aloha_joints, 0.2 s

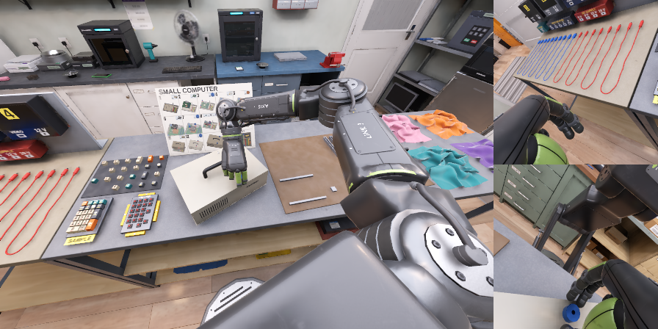R joints 96 37 -110 85 -50 91 61, 414 -181 113, 0 0 -100, -94 33 0, 28, tips 15 25 124, 24 68 125, 6 68 125, -10 41 63, -22 39 57. L joints 125 104 -107 130 62 -89 57, 346 469 218, 0 0 -100, -82 -57 0, 39, tips 15 -20 124, 23 -74 126, 6 -74 125, -10 -40 66, -21 -39 60. Torso joints 463. Base. Head -28 48. Camera 92 -35 571, 59 -31 -74, -47 -88 0
[2.182, 1.822, -1.874, 2.269, 1.083, -1.555, 1.003, 0.41, 0.015, -0.020, 0.124, 0.023, -0.074, 0.126, 0.006, -0.074, 0.125, -0.010, -0.040, 0.066, -0.021, -0.039, 0.060, 1.681, 0.640, -1.914, 1.477, -0.874, 1.597, 1.065, 0.29, 0.015, 0.025, 0.124, 0.024, 0.068, 0.125, 0.006, 0.068, 0.125, -0.010, 0.041, 0.063, -0.022, 0.039, 0.057, 0.463, 0.000, 0.000, 0.000, -0.487, 0.837]

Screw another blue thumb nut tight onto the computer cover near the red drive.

[2.181, 1.823, -1.875, 2.270, 1.082, -1.554, 1.004, 0.41, 0.015, -0.019, 0.124, 0.023, -0.074, 0.126, 0.006, -0.074, 0.125, -0.010, -0.041, 0.065, -0.021, -0.039, 0.059, 1.686, 0.533, -1.923, 1.471, -0.998, 1.762, 0.753, 0.29, 0.015, 0.025, 0.124, 0.024, 0.068, 0.125, 0.007, 0.068, 0.125, -0.010, 0.041, 0.064, -0.021, 0.039, 0.059, 0.464, 0.000, 0.000, 0.000, -0.487, 0.837]
